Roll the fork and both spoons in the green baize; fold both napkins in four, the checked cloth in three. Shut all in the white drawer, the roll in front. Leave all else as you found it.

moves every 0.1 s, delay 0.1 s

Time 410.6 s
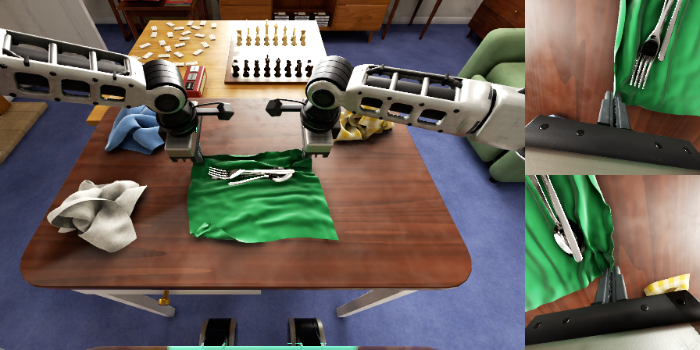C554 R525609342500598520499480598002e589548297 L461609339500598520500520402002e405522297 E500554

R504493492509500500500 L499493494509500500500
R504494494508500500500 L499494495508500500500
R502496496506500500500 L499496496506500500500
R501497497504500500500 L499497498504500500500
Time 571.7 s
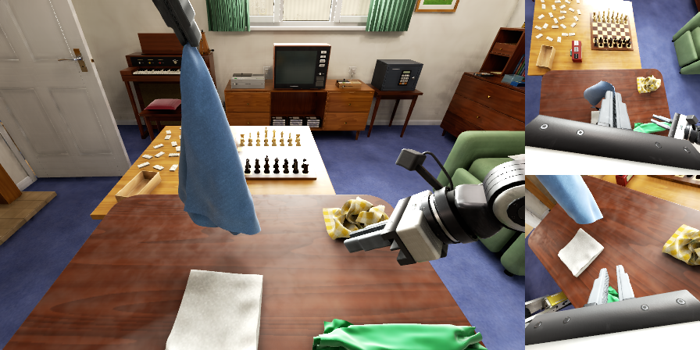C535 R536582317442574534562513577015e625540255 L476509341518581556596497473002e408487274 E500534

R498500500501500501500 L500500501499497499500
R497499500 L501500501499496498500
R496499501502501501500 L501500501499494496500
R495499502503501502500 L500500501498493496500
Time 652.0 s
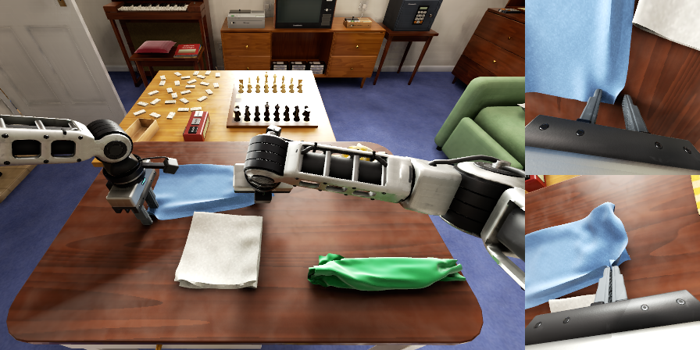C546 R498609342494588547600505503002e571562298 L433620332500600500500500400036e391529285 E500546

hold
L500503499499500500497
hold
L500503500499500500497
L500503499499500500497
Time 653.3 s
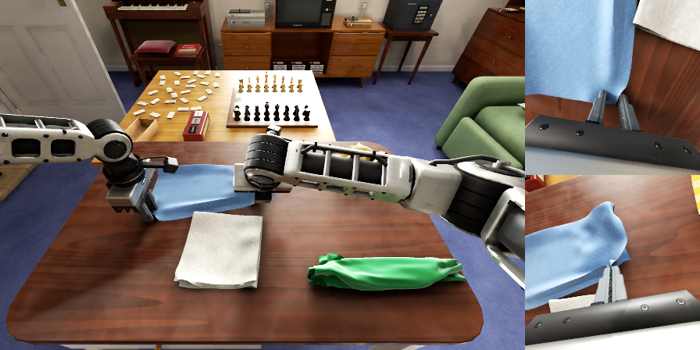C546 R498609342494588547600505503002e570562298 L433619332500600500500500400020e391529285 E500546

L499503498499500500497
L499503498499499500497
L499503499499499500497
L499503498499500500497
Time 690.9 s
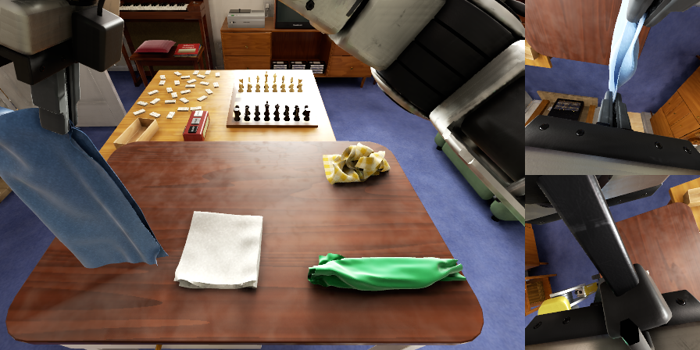C546 R448536300454589497502505600002e537520304 L419536302464593497496495400002e384496258 E500546

R500501497500495500500 L498500492499495500500
R500501498500497500500 L499500495500497500500
hold
hold
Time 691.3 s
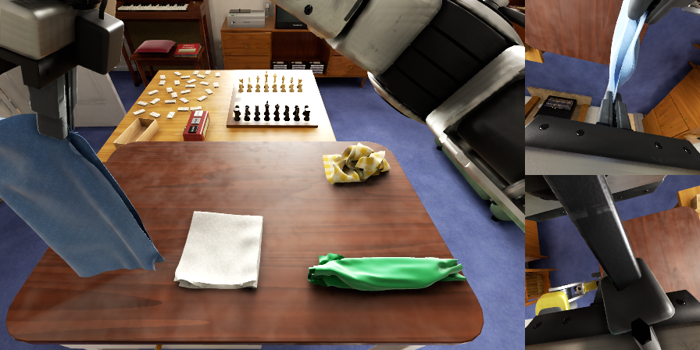C546 R448536299454589495497505600002e536521304 L419536299465593495502495400002e383496257 E500546

L499500500
hold
hold
hold
hold
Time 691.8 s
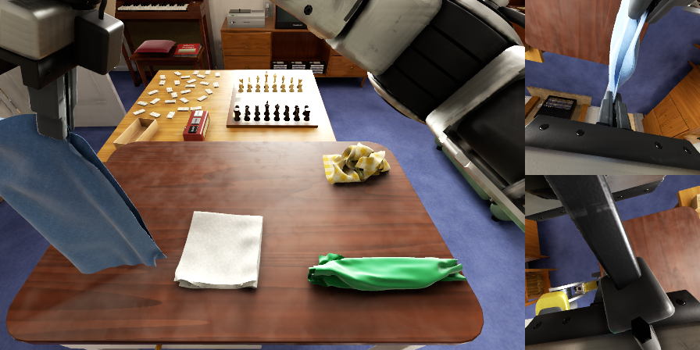C546 R448536299454589495497505600002e536521304 L419536299465593495502495400002e383496257 E500546

hold
L500500500500499500500
hold
hold
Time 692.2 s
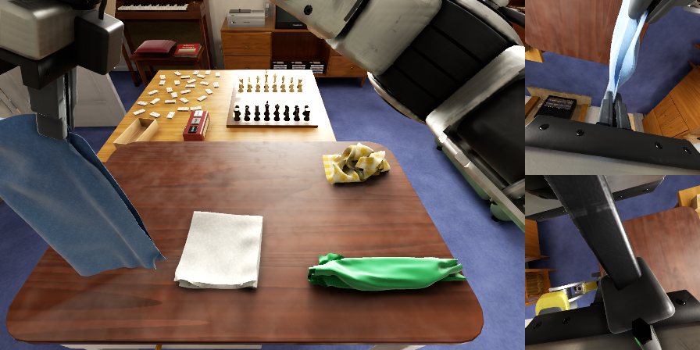C546 R448536299454589495497505600002e536521304 L419536299465594494502495400002e383496257 E500546

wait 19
R500501500 L499502500
R500503500 L499504500
R499506501501500499500 L498506501501500500500
R498508503502500500500 L498508503502500500500
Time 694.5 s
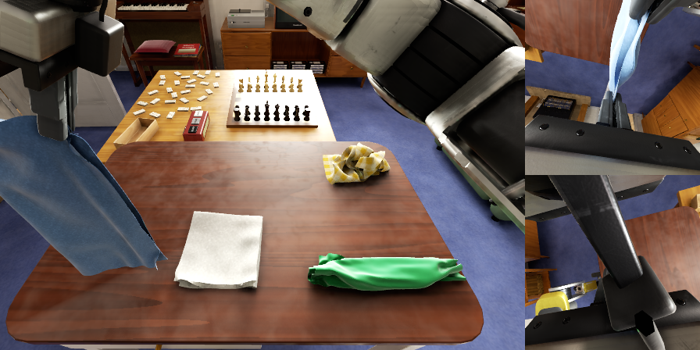C546 R447537299455589495497504600002e536522304 L419537299465593495502495400002e382497257 E500546

R498511505503500500500 L498512505503500500500
R499514509504500500500 L498515509504500501500
R499516514504500500500 L498516513504500501500
R499518517505500500500 L498517517505500500500
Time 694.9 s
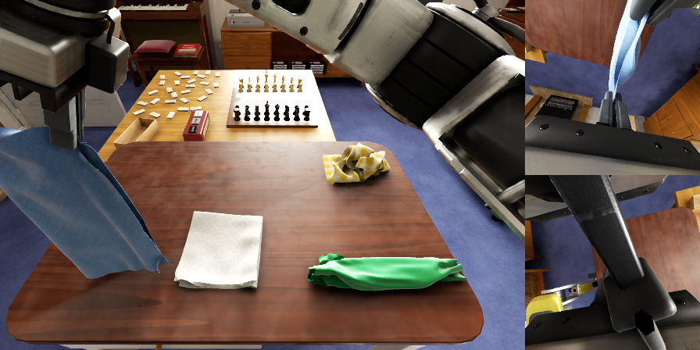C546 R446542302455589499497500600002e537524304 L418543302464593499502500400002e382499258 E500546

R499519520505500500500 L499519520506500500500
R499519522506500500500 L499520521506500500500e502502506
R500521523506500500500 L500521522506500500500
R500521522506500500500 L500521522506500500500
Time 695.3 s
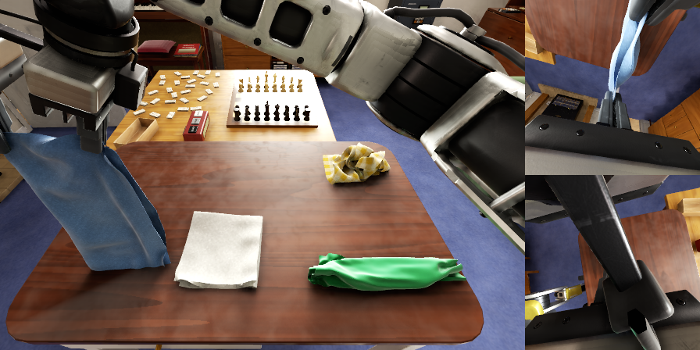C546 R446550310455589505497493600002e538527305 L417550310464593505503507400002e382501260 E500546

R501521522506500500500 L500521523506500500500
R500521522506500500500 L500521522506500500500
R500522522506500500500 L500522521506501500500
R501522521506500500500 L500522521506501500500
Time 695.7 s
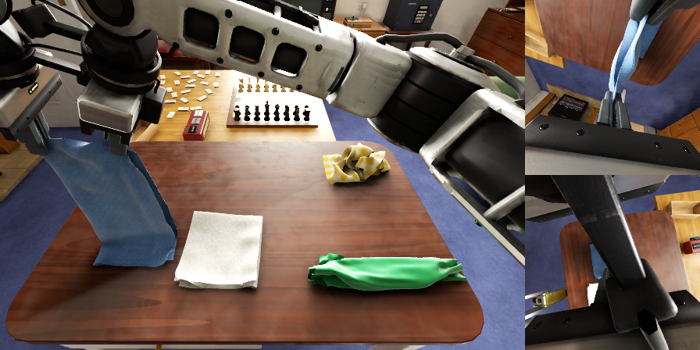C546 R446559320454588513497484599002e540532305 L417559319464592513503515401002e383503265 E500546

R501521521506500500500 L500521521506500500500
R500521521506500500500e502506500 L500521521506500500500e501513511
R500521520505500500500 L500521520506500500500
R500520519505500500500 L499521519506500500500
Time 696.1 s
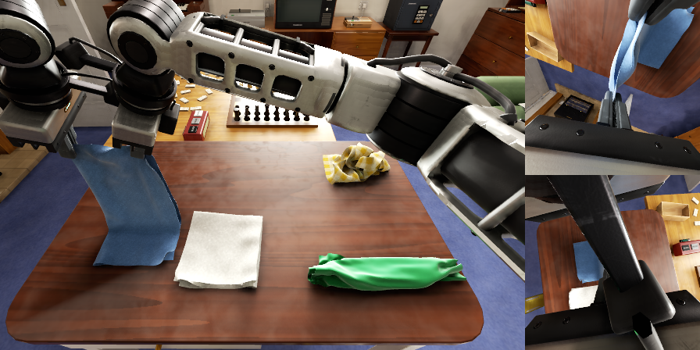C546 R446570330454586521497475597002e541536305 L417570330464591522502524403002e384508271 E500546

R500520519506500500500 L500521519506500500500
R500521519506501500500 L500521519505500500500
R500521520505501500500 L500521519505500500500
R500520519505500500500 L500520520506500500500e502516510
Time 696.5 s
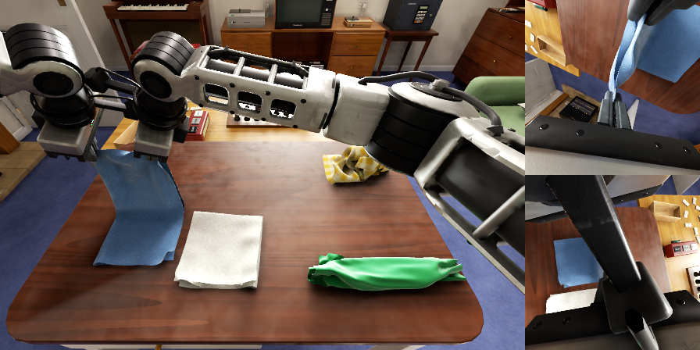C546 R446579338455585528497467594002e540541305 L417579338464589529502532405002e386512275 E500546

R500520519505500500500 L500520519506500500500e502516509
R500519518505500500500 L499519517505500499500
R501516515505500500500 L500516515504500500500
R501513512504500500500 L500513512504500500500
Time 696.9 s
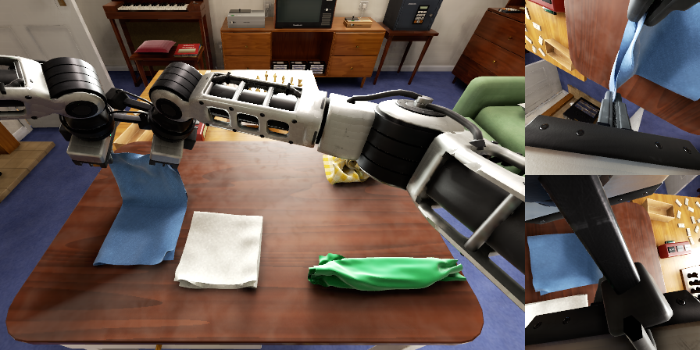C546 R446587346455582534497460592002e539545304 L417587346465586536502539408002e388517279 E500546

R500509509 L500509509
R500505506501500500500 L500505506502500500500
R500502502501500500500
L500501500
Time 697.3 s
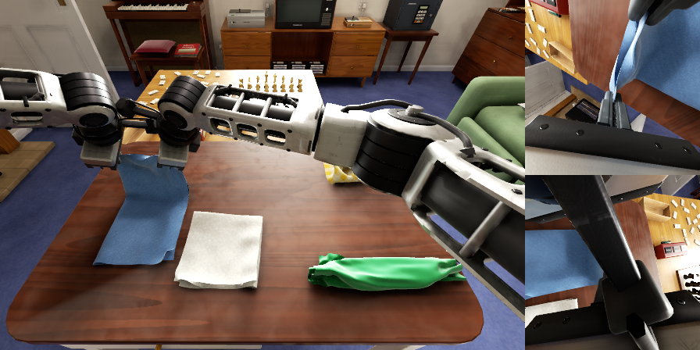C546 R446591350454581536497458591002e538546303 L417591350465585539502542409002e389518281 E500546

hold
hold
R500501498 L500500497
R500502494 L500501494499500500500
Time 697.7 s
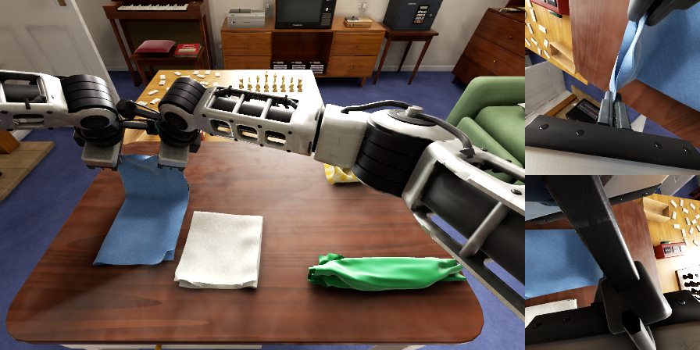C546 R446591350454581537497457590002e538546303 L417591349465585539502542409002e389519281 E500546

R501503489 L500502490
R501503485499500500500 L500503485499500500500
R500504481498500500500 L500504480499500500500
R500505477 L499505478
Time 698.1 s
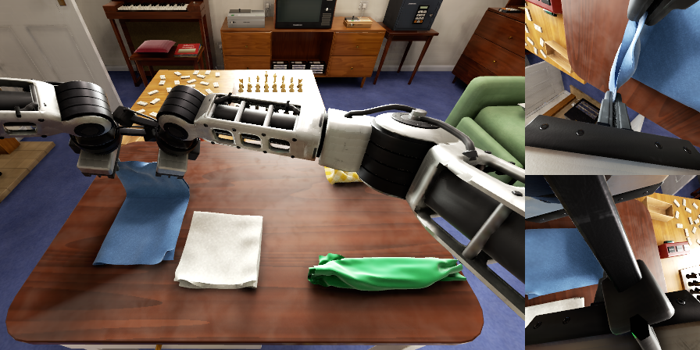C546 R446592344454581536497458591002e540547303 L417592344465586538502541409002e387519279 E500546

R500506476499500500500e505501501 L499507476499500500500
R500507476 L500508476498500500500e490509489
R501508477499500499500 L500508477
R501510478 L500509478
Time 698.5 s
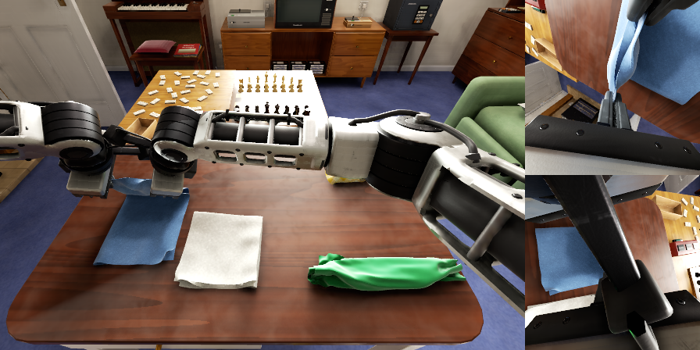C546 R446595334454582535497459591002e542548304 L417595334465586536502540408002e383522274 E500546

R500511479499500500500 L500511479
R500512480 L500512480
R500513481 L500513481
R500513482 L500513481
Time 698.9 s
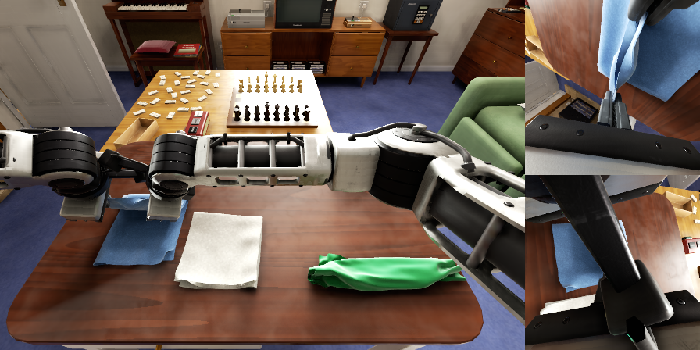C546 R446600325454582534497460592002e543552303 L417600325465586536502540408002e380525271 E500546

R500512483 L499513482e495513492
R500513484 L500513484
R500513486 L500513486
R500511487501500500500 L500512488
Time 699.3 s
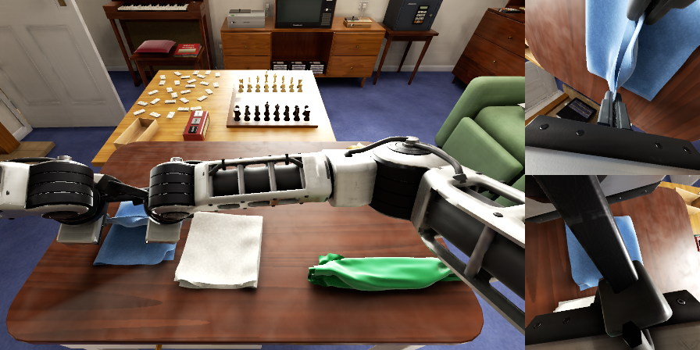C546 R446606317454582534497460592002e543556301 L417606317465586536502539408002e378530267 E500546

R500511488 L500511488501500500500
R500511489 L500511489
R500511489501500500500 L500511490e498510495
R500510490 L500510490501500500500e497510494
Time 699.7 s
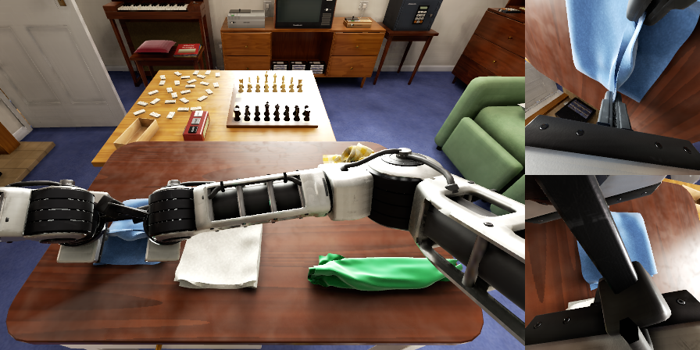C546 R446611312454582535497459591002e543560300 L418611312465586537502540408002e377533266 E500546

R500509491501500500500 L499509490e497508494
R500508492 L500508492501500500500
R501507493501500500500 L500507493
R501505495 L500505495501500500500
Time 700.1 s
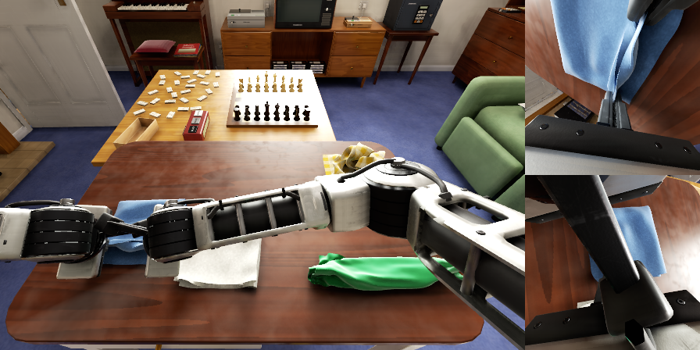C546 R446614309454581536497458591002e542562299 L417614308465585538502542409002e377535264 E500546

R500504496 L500504496
R500503498 L500503498
R500502499501500499500
hold
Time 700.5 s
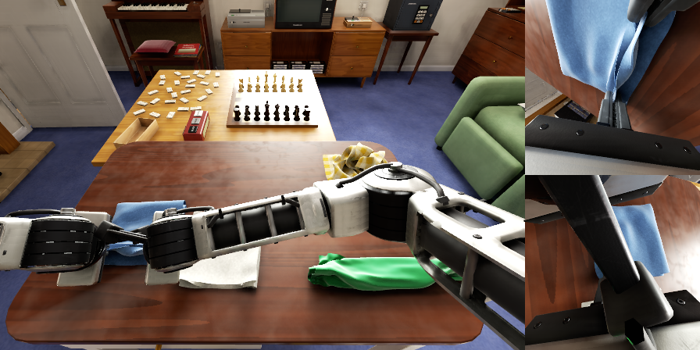C546 R446615307454581537497457590002e542563298 L418615307465585539502542409002e376536264 E500546

R500500500500500500500
hold
R501500500500500500512 L500500499500499500512
hold
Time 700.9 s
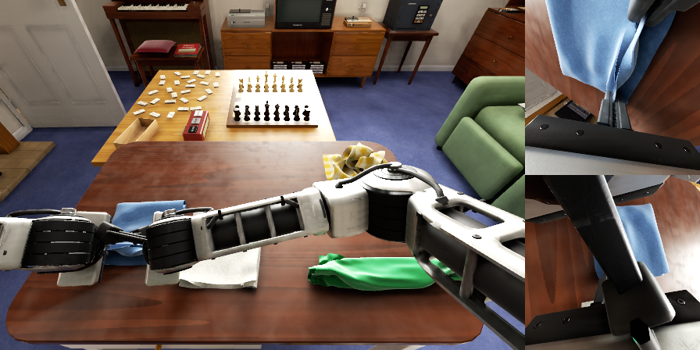C546 R446615307454581537497457590002e542563298 L418615307465585539502542409005e376536264 E500546

L500500500500500500500
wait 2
R499499499 L499499500
R499498499 L500498499
R500498499
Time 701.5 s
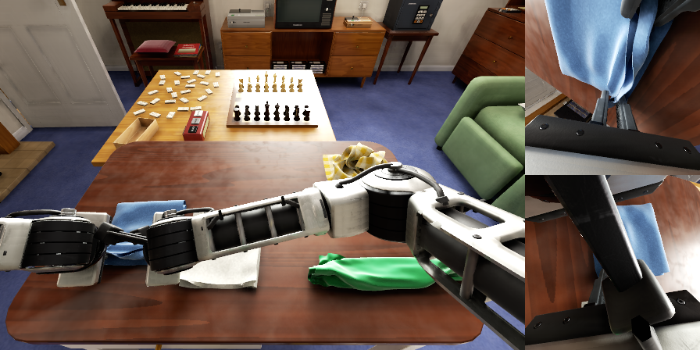C546 R446615307455581537497457590014e542563298 L417615307464585539502542409015e376536264 E500546

L500499499
hold
hold
hold
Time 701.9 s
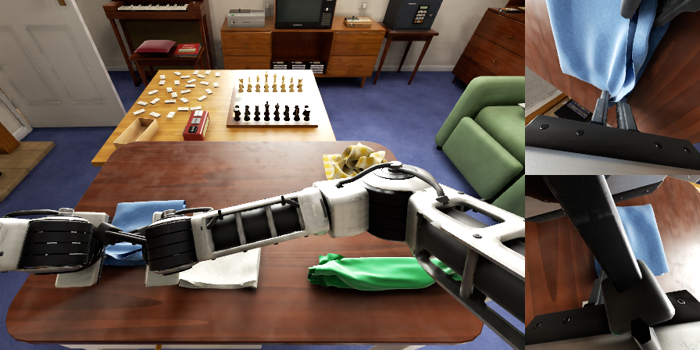C546 R446615307455581537497457590014e542563298 L417615307464585539502542409015e376536263 E500546

R500500498 L500500499
R500499496 L500500496
R500499493 L500500493
R500499491 L500499491
R500498489499500500500e498498500 L500497490
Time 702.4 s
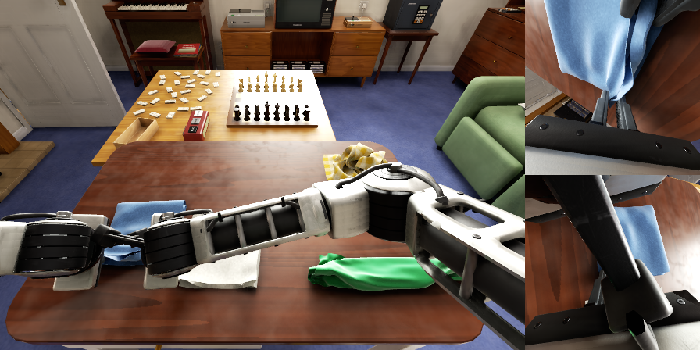C546 R446614305455581537497457590014e542563298 L417615305464585539502542409015e376536262 E500546

R500496489 L500495489499500500500e497504490
R500492491499500500500 L500492490498500500500
R500488492498500500500 L500489491497500500500
R500482493496500500500 L499483494497500500500
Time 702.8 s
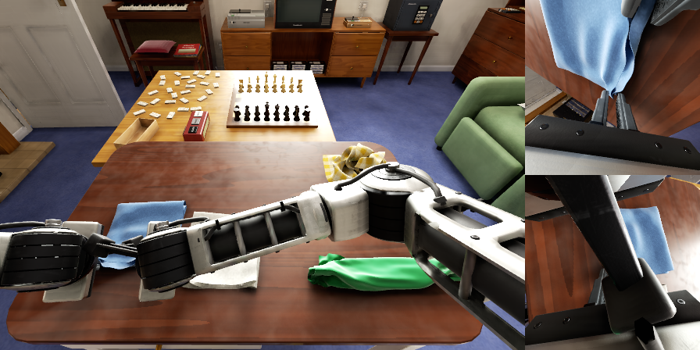C546 R446612301454582536497459591014e541562299 L417612300465586537502540409015e374537258 E500546

R501479496496500500500 L499479496496500500500
R502475499496500500500 L498475499496500500500
R503475500496500500500 L497475502496500500500
R502479500496500500500 L497480503496500500500
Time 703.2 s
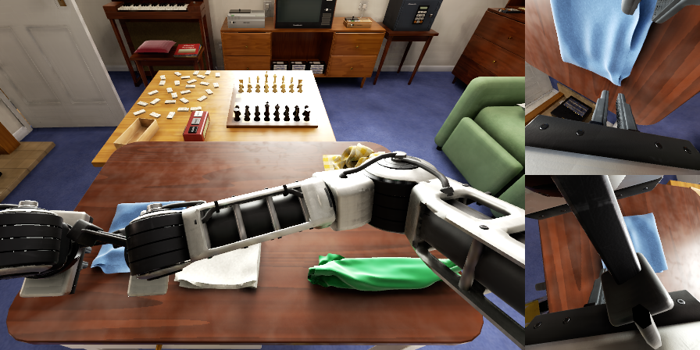C546 R447603299454583531497464593014e542558300 L417603299465588532502535406015e372533254 E500546

R501487501 L498487502
R500494501 L499494501
L500498500
hold
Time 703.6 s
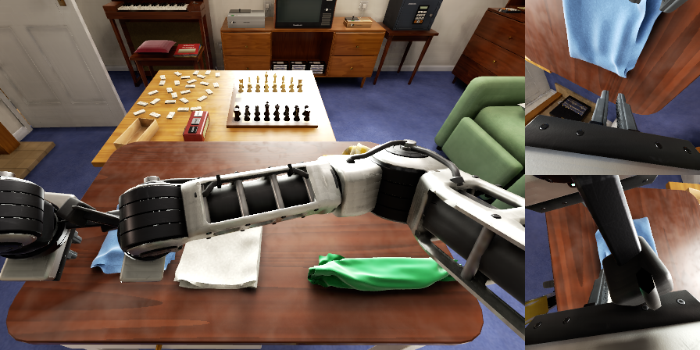C546 R447598299454584528497467594014e542556301 L416598299465589530502533405015e372532253 E500546

hold
R500500500
hold
R502499501499501500525
R505498503499502500500
R510496505499505499500
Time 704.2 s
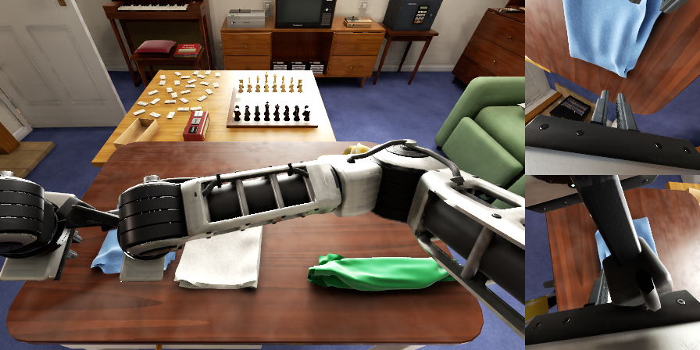C546 R448597299455584528498467594023e542556301 L416598300465589530502533406015e372532253 E500546

R516495508498508499500
R523492512498511499500
R530490516497514499500
R534489517496516498500e522493504
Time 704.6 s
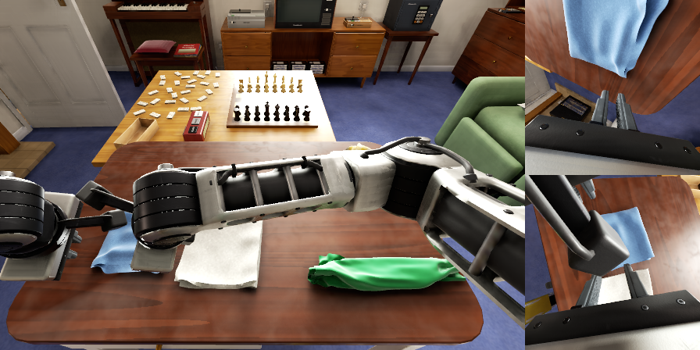C546 R454595303459586531508469595039e547556302 L416598300465589530502533406015e372532253 E500546

R535488518496517498500e522491504
R535488519497517499500
R536490521497517499500
R536492523497517500500
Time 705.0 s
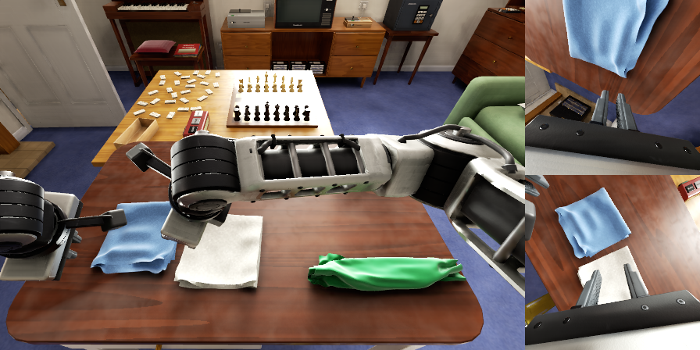C546 R469590311468588535531474592039e557553303 L416598300465589530502533406015e372532253 E500546

R535493524497517501500
R535495525497517502500
R534496527498517503500
R534496528498518503500
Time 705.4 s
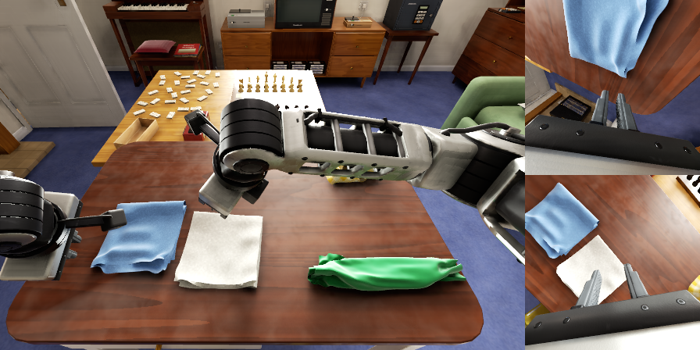C546 R487586322477589539556480580039e571552302 L416598300465589530502533406015e372532253 E500546

R534497528498518503500
R534497528498517503500
R535497527499517503500
R535496527499517503500e519495494
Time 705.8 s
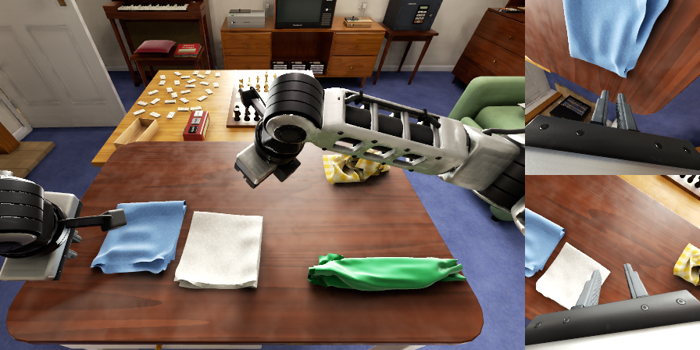C546 R502585335483590541576485563039e581552299 L416598300465589530502533406015e372532253 E500546

R534496528498517503500e516493495
R534497528498517503500
R534498528499517503500
R533500529499516503500
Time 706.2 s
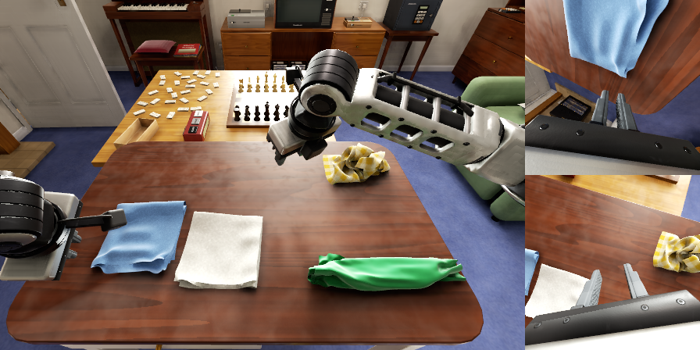C546 R517584347490590542590491542039e588550296 L416598300465589530502533406015e372532253 E500546

R532502530499515503500
R531506532499514502500
R531509534500513502500
R529512534500511503500
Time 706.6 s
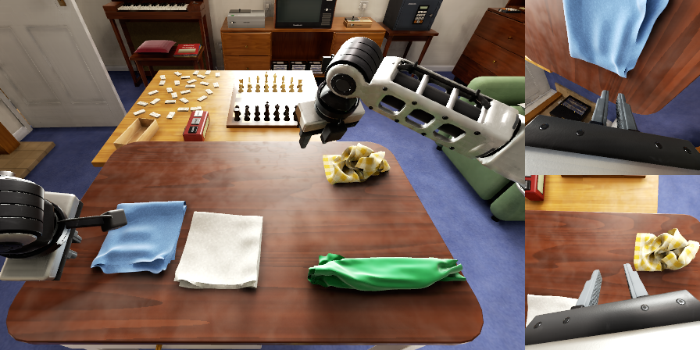C546 R530585360496591542598495521039e590551295 L416598300465589530502533406015e372532253 E500546

R528513534500511503500
R525512531500509502500
R520510526500508501500
R515508519500506501500
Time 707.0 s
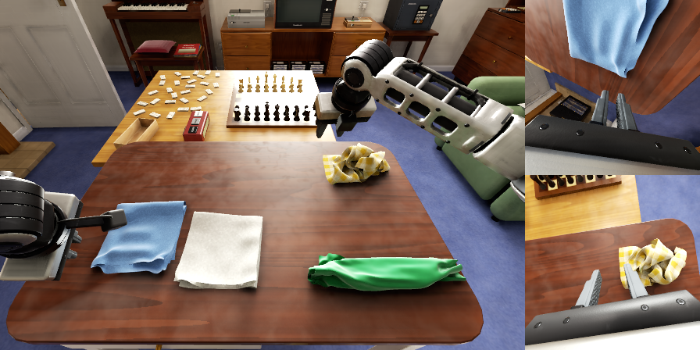C546 R541590373498591542600499507039e588551296 L416598300465589530502533406015e372532253 E500546

R510505513501504501500
R505502507
hold
hold
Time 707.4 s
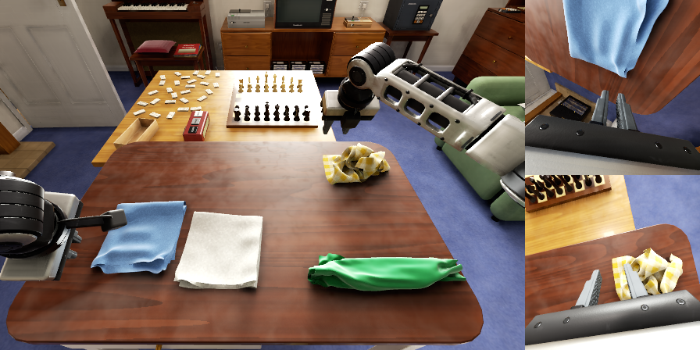C546 R546593379500591542600500501039e586551297 L416598300465589530502533406015e372532253 E500546

hold
R500504501499501500488
R501509503
R501517504499501501500
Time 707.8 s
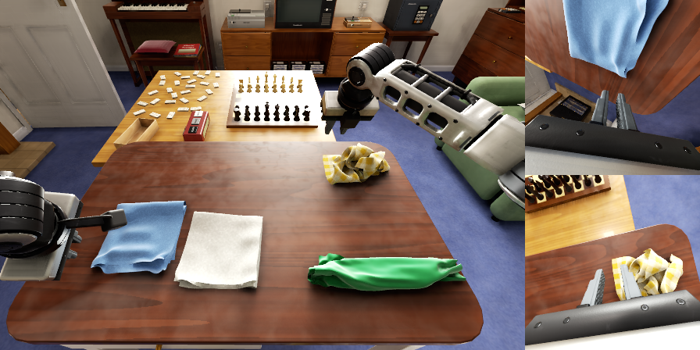C546 R546594380500591542600500500027e586552297 L416598300465589530502533406015e372532253 E500546

R501522505498502501500
R501525507497502501500
R501525508498502501500
R501526507498502501500e488504503
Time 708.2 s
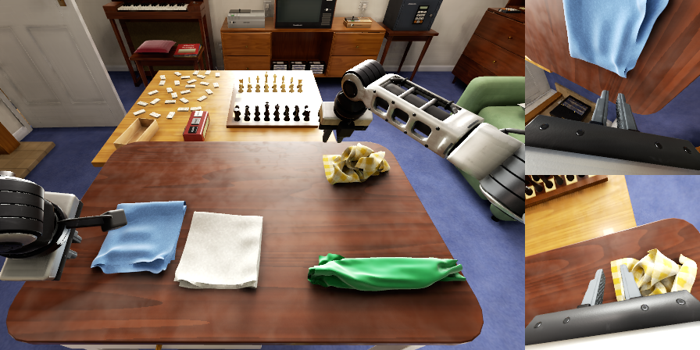C546 R547605383500592538600502497027e581555298 L416598300465589530502533406015e372532253 E500546

R502525506498502501500
R501521505498502501500
R500519504
R500515503
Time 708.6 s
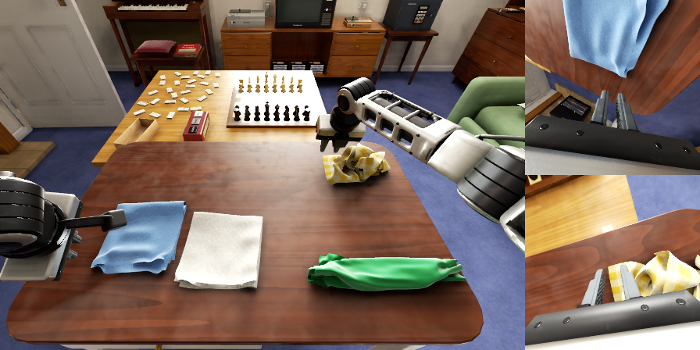C546 R547614385499593535600503494027e576556299 L416598300465589530502533406015e372532253 E500546

R500512501
R501509500
R500507500
R499504500
